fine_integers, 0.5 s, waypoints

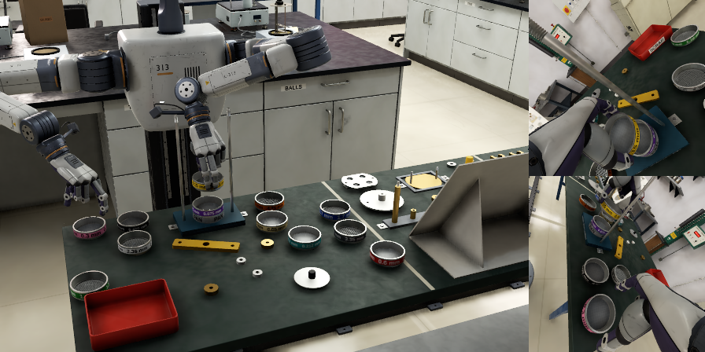R 363 -305 80, 7 -6 -100, 65 76 0, 94, tips 15 -9 124, 23 98 127, 6 103 125, -10 40 66, -22 39 59. L 407 0 129, 0 9 -100, -100 -2 0, 73, tips 15 -3 125, 23 -91 126, 6 -92 125, -10 -43 56, -22 -42 51. Base. Camera 1772 -300 800, -85 29 -43, 32 95 -1
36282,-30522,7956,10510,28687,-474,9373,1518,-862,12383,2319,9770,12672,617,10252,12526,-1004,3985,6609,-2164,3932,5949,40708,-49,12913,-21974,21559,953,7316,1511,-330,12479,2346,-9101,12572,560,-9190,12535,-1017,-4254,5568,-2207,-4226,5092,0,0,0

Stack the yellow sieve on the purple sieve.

36284,-30516,7963,10511,28689,-475,9384,1515,-894,12389,2342,10151,12541,614,10318,12519,-1008,3977,6609,-2143,3935,5955,40923,-495,8970,-21975,21559,958,5821,1477,-2314,12399,2257,-8227,12608,600,-8118,12437,-1064,-4208,5622,-2141,-4142,5151,0,5,1
